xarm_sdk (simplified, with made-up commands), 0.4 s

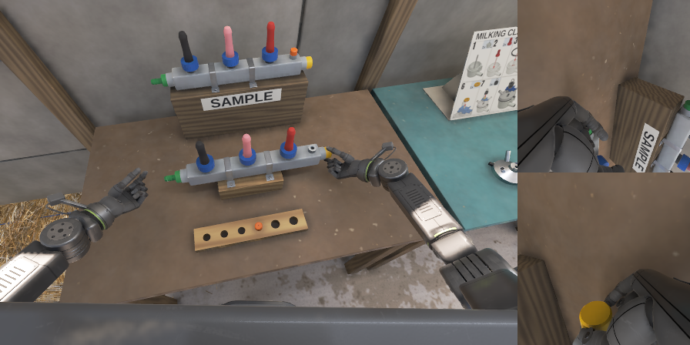R 579 -203 92, 54 83 11, 18 1 -98, 16, tips 21 21 103, 13 62 104, 5 38 53, -9 36 47, -18 36 43. L 440 299 190, 76 -58 28, -41 -9 91, 20, tips 12 -17 104, 12 -62 105, 6 -37 62, -8 -34 55, -18 -33 50. Base. Head 1 58. Camera 121 -1 710, 53 1 -85, 1 -100 0
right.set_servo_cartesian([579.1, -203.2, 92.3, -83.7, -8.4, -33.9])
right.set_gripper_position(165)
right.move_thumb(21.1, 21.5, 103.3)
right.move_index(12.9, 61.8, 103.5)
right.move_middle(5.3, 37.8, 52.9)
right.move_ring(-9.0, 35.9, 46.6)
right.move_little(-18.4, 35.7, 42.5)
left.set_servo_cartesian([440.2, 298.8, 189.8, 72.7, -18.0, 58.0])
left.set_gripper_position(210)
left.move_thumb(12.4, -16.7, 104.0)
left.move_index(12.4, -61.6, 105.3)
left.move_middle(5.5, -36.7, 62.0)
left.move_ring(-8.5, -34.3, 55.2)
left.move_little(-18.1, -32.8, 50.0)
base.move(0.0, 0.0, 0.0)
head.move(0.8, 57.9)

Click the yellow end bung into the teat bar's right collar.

right.set_servo_cartesian([580.7, -199.4, 91.4, -83.4, -7.5, -32.8])
right.set_gripper_position(10)
right.move_thumb(19.4, 61.7, 81.6)
right.move_index(21.5, 15.5, 78.2)
right.move_middle(5.3, 37.3, 53.1)
right.move_ring(-9.2, 36.2, 46.3)
right.move_little(-18.0, 35.3, 42.9)
left.set_servo_cartesian([440.5, 297.7, 190.1, 72.8, -18.1, 57.9])
left.move_thumb(12.2, -16.6, 104.0)
left.move_index(12.3, -61.3, 105.3)
left.move_middle(5.5, -36.8, 62.2)
left.move_ring(-8.5, -34.4, 54.8)
left.move_little(-18.1, -32.9, 49.2)
